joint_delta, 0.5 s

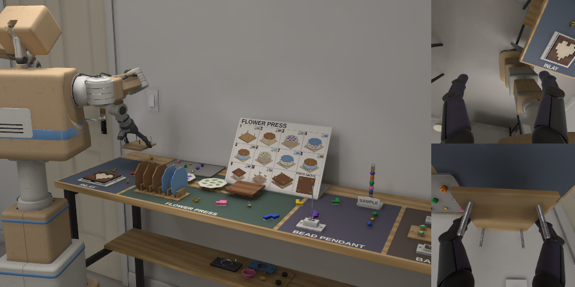R joints 93 10 -118 69 -59 -23 81, 586 -214 113, 54 -19 -82, 34 94 0, 118, tips 0 -67 147, 0 68 147. L joints 124 20 -111 107 -72 28 -95, 370 177 261, 0 0 -100, 0 -100 0, 126, tips 0 75 146, 0 -74 147. Torso joints 598. Base. Camera -1508 -944 692, 95 16 -26, 16 -99 -1

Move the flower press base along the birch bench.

R510501498506494506506485t500515503i500478504 L503500501500499503499500 T498 B500500500
